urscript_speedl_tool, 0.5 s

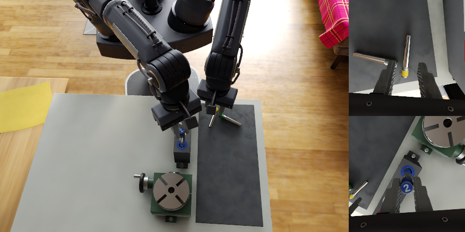R -14 694 335, 8 99 -14, -86 0 -50, 17. L 93 821 470, 0 100 0, -93 0 37, 32. Camera 874, -4 88 48, 100 5 0

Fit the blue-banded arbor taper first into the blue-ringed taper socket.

speedl(in_tool([-0.004, 0.000, 0.018, 0.00, 0.00, 0.00]), a=5) # right
rq_move(255) # right
speedl(in_tool([0.000, 0.000, 0.000, 0.00, 0.00, 0.00]), a=5) # left
rq_move(181) # left
